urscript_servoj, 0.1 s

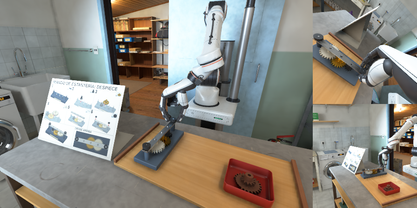R joints -11 2 123 -62 78 94, 494 -50 963, 0 1 -100, 8 -100 -1, 28, tips 21 41 177, 34 90 178, 9 91 178, -14 57 94, -30 55 84. Torso joints 484. Base. Camera 1104 210 1306, -80 -46 -38, -49 87 -2
servoj([-0.1924, 0.0287, 2.1454, -1.0864, 1.3668, 1.6467])
rq_move(203)
set_thumb([0.021, 0.041, 0.177])
set_index([0.034, 0.090, 0.178])
set_middle([0.009, 0.091, 0.178])
set_ring([-0.014, 0.057, 0.094])
set_little([-0.030, 0.055, 0.084])
set_torso([0.484])
set_base([0.000, 0.000, 0.0000])

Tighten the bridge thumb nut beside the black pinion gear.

servoj([-0.1922, 0.0328, 2.1395, -1.0860, 1.3807, 1.6520])
rq_move(218)
set_thumb([0.022, 0.050, 0.175])
set_index([0.033, 0.085, 0.176])
set_middle([0.008, 0.087, 0.176])
set_ring([-0.014, 0.058, 0.092])
set_little([-0.030, 0.056, 0.082])
set_base([0.000, 0.000, 0.0001])
